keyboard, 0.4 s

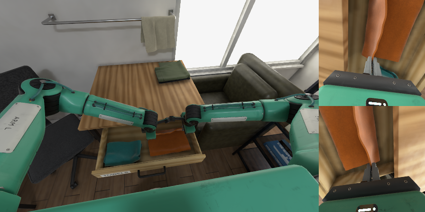R 147 652 389, -4 97 22, -14 -23 96, 3. L -50 655 355, -3 97 22, 13 22 -97, 4. Base. Head -9 49. Camera 1444, 0 75 66, 100 0 0

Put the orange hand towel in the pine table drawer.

R> d5 f20 s26 i2 x3 L> d4 f20 s26 i2 z2
